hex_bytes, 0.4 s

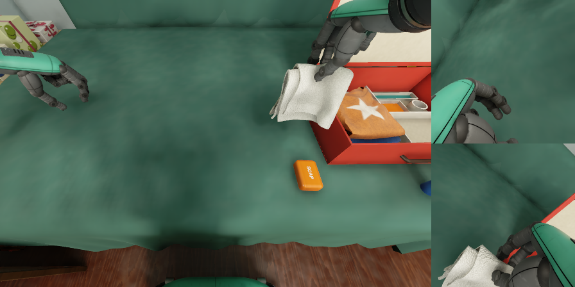R 190 182 282, 0 99 11, 0 -11 99, 4, tips 16 39 123, 22 60 126, 1 56 124, -10 43 56, -22 42 51. L -359 288 323, 0 100 0, -73 0 -69, 34, tips 15 -23 125, 24 -71 125, 7 -72 126, -10 -40 66, -22 -39 59. Base. Head 0 27. Camera 436, 0 83 56, 100 0 0

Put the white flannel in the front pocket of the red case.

800800800800800800FFF800800800800800800800800800800800800800800800800800800800800800A6280080080080080080080080080080080080080080080080177C800800800
